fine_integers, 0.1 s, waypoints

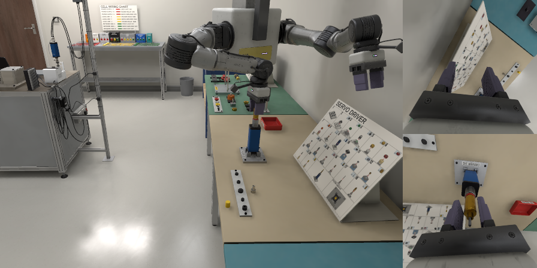R 355 -204 216, 0 0 -100, -97 24 0, 32. L 713 -75 389, 36 -3 -93, -13 -99 -2, 55. Base. Camera 1200 -979 633, -78 47 -42, 51 86 0
35507,-20449,21649,-19374,24706,-20,3159,71295,-7545,38870,30729,-2091,5719,5500,0,0,0

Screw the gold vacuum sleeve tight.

35404,-20470,21583,-19244,24829,0,959,71260,-7504,38849,30773,-1994,5568,5500,-2,-3,-1
